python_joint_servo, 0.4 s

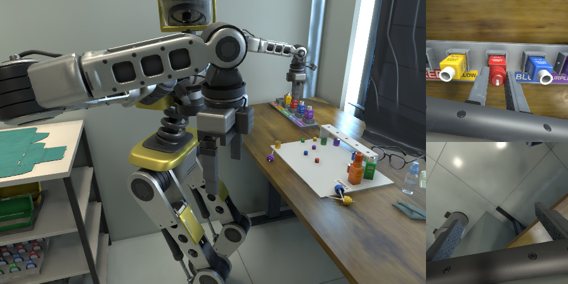R joints 33 102 -15 128 -71 98 -146, 282 -371 287, 0 0 -100, 0 100 0, 110. L joints 111 102 -122 72 -91 78 -3, 247 670 95, 0 0 -100, 43 -90 0, 24. Torso joints 387. Base. Camera 451 -810 569, -36 82 -44, 92 38 -3
right.servo_j([0.575, 1.772, -0.258, 2.228, -1.237, 1.718, -2.542])
right.gripper.move(0.110)
left.servo_j([1.943, 1.785, -2.130, 1.261, -1.588, 1.364, -0.058])
left.gripper.move(0.024)
torso.move(0.387)
base.move(0.000, 0.000, 0.000)

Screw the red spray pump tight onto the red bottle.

right.servo_j([0.569, 1.765, -0.246, 2.227, -1.236, 1.728, -2.538])
left.servo_j([1.920, 1.779, -2.123, 1.254, -1.576, 1.349, -0.912])
left.gripper.move(0.020)
torso.move(0.386)
